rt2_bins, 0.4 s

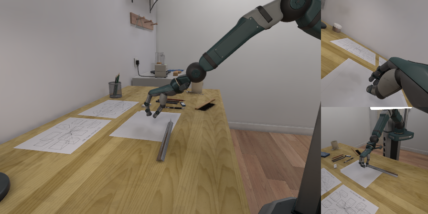R 488 -606 57, 28 -15 -95, 35 -90 25, 10, tips 15 34 124, 22 59 126, 4 59 126. Camera 989 -61 309, -68 -67 -29, -70 71 -1

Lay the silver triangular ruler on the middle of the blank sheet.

0 146 183 129 125 139 155 178 129 121 128 128 135 127 128 136 128
